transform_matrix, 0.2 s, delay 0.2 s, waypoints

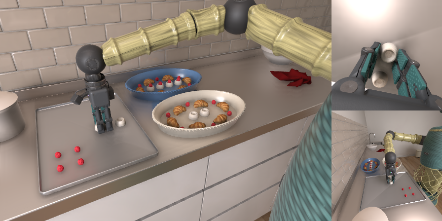R 745 157 26, 0 -1 -100, 99 -16 0, 37. Base. Camera 107 366 475, 68 -51 -53, -60 -80 1
matrix: 0.162 0.987 0.001 0.745 0.987 -0.162 -0.013 0.157 -0.013 0.003 -1.000 0.026; gripper: 0.037
base: 0.000 0.000 0.000

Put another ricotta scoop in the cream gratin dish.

matrix: 0.171 0.985 0.000 0.729 0.985 -0.171 -0.010 0.119 -0.010 0.002 -1.000 0.086
